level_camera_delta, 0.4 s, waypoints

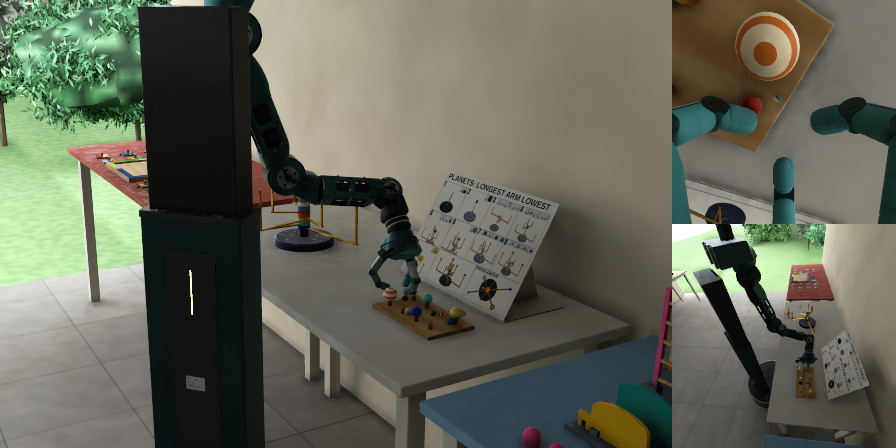R 159 744 1975, 0 100 0, -48 -1 88, 46, tips 0 -32 137, 27 16 137, -27 16 137. Base. Camera 769, 0 28 96, 100 0 0

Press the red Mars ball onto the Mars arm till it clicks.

R499505499500500500499t500500500i500500500m500500500 B500500500
